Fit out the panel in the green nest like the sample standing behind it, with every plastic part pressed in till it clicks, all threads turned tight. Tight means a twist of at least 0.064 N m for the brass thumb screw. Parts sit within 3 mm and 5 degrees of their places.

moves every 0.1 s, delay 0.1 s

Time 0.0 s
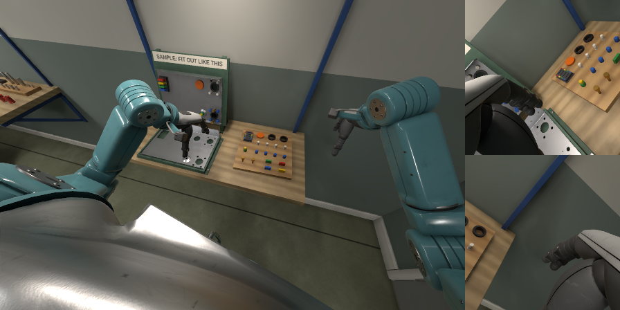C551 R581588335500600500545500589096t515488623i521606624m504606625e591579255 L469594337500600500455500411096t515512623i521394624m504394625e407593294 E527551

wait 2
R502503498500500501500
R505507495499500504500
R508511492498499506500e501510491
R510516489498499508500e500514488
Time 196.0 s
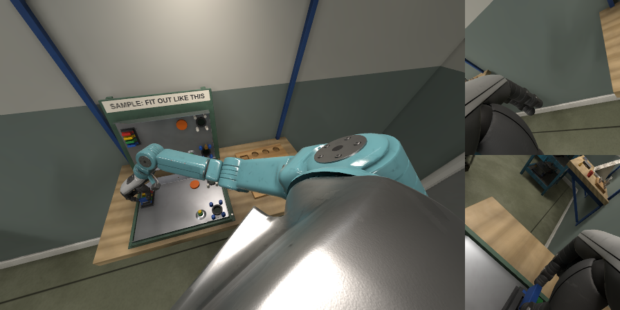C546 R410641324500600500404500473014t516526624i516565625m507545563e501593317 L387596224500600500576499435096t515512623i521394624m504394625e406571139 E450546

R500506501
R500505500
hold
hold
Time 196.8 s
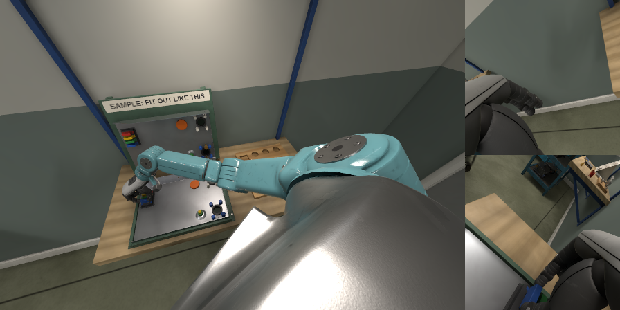C546 R409643324500600500404500473013t516526624i515564625m507545563e501593316 L387596224500600500576500435096t515512623i521394624m504394625e406571139 E450546

R501509501i505471488
R502510501m500500499
hold
hold
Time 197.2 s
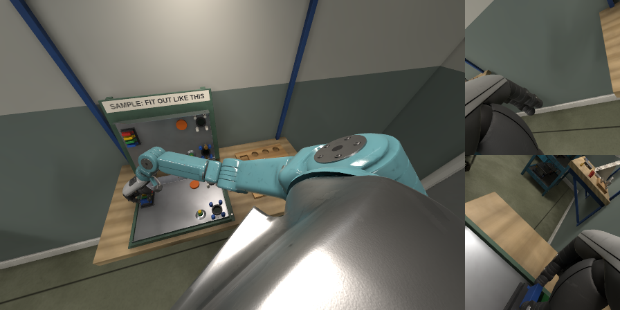C546 R409644324499600500404499473013t516527624i515564625m507545563e501593316 L387596224500600500576500435096t515512623i521394624m504394625e406571139 E450546

R501504500t502523493i504477492
R501501500t500508498i501492498
R501501500t500499500i500501500
R501501500t500499500i500501500
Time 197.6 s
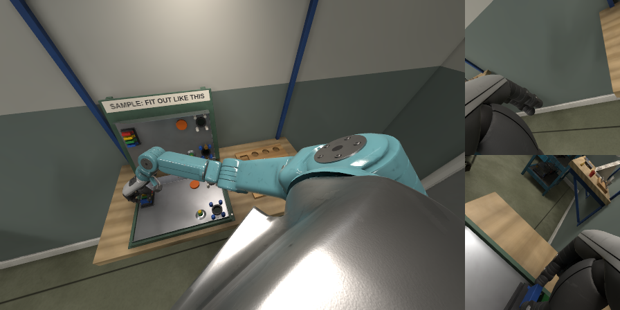C546 R409644324500600500404500473013t516527624i515565626m507545562e501593316 L387596224500600500576499435096t515512623i521394624m504394625e406571139 E450546

Rt500498500i500501500
R500500500t500498500i500501500
R500495501500501500500t500497500i500503500
R501490501
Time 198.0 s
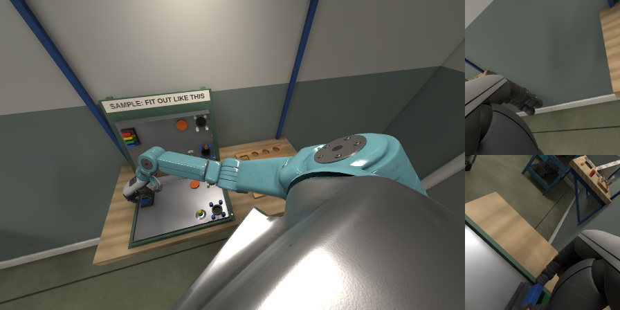C546 R410644324500600500404500473017t516524624i515567626m507545562e501593316 L387596224500600500576499435096t515512623i521394624m504394625e406571139 E450546

R501492500t500499500m500499503
Rm500498507
R500499500t499501500m500499509
hold
